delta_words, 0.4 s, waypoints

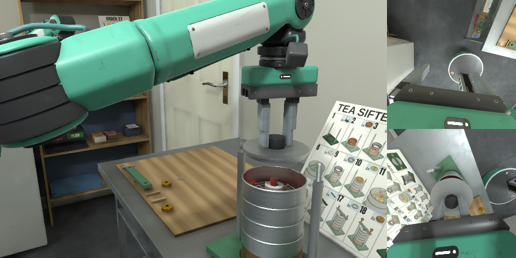R 135 162 525, 0 100 1, -99 0 -16, 31. L -475 144 1244, 0 100 0, 51 0 -86, 110. Base. Camera 419, -1 26 97, 100 2 0

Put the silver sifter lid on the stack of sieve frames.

R down 13 near 1 tipaway 0 close 31 L right 0 tipaway 0 B500500500
